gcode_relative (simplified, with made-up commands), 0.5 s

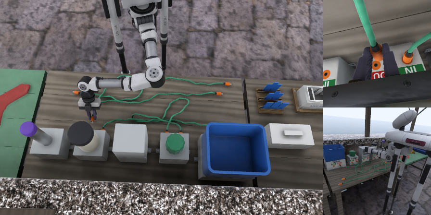R 626 -402 868, 49 -13 -87, 27 96 1, 18. Base. Camera 1189 -168 2139, -38 12 -92, 26 97 2

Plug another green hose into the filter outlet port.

G91 G1 X13.7 Y-14.3 Z-14.1 A-0.1 B-0.2 C-0.9 S0.0
